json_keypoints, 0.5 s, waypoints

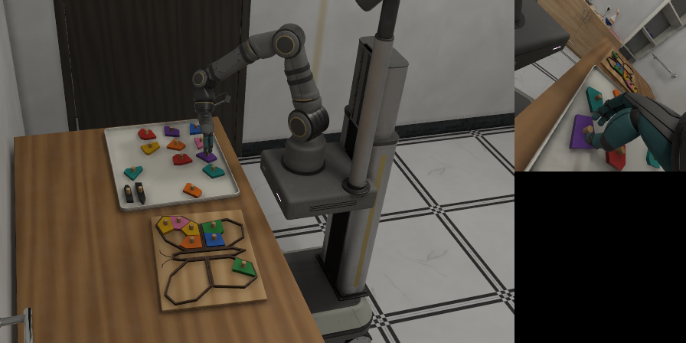R 360 -95 845, 0 0 -100, 22 98 0, 22, tips 13 22 104, 20 56 106, 5 56 105. Base. Camera 794 1642 2053, -27 -76 -59, -96 29 6
{"arm": {"points": [359.6, -94.4, 965.4, 355.7, -115.1, 845.4, 364.7, -74.2, 845.4], "thumb": [13.0, 21.6, 104.3], "index": [20.1, 55.9, 105.7], "middle": [5.3, 56.2, 105.2]}, "base": [0.0, 0.0, 0.000]}

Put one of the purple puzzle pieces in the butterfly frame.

{"arm": {"points": [360.4, -93.6, 948.4, 358.4, -105.3, 828.3, 363.7, -81.3, 828.4], "thumb": [13.1, 29.6, 104.4], "index": [20.1, 44.2, 105.8], "middle": [5.3, 46.7, 105.3]}, "base": [0.1, 0.0, 0.000]}
